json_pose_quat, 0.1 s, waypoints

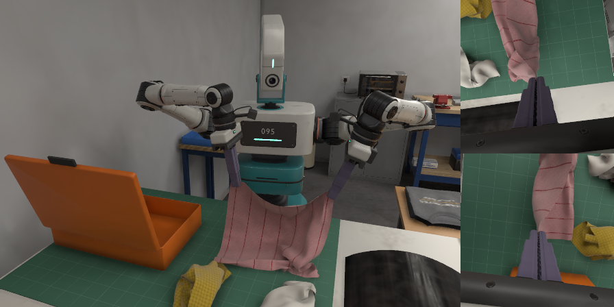R 427 -67 208, 4 19 -98, 99 -15 1, 2. L 466 207 212, -5 -33 -94, -99 14 0, 2. Base. Camera 1317 96 629, -92 -19 -34, -19 98 -1
{"right": {"position": [0.427, -0.067, 0.208], "rotation": [0.059, -0.756, -0.648, -0.074], "gripper": 0.002}, "left": {"position": [0.466, 0.207, 0.212], "rotation": [0.128, 0.645, -0.745, 0.110], "gripper": 0.002}, "base": [0.000, 0.000, 0.000]}

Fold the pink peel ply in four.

{"right": {"position": [0.401, -0.064, 0.186], "rotation": [0.056, -0.756, -0.648, -0.065], "gripper": 0.000}, "left": {"position": [0.439, 0.211, 0.190], "rotation": [0.145, 0.640, -0.744, 0.124], "gripper": 0.000}}
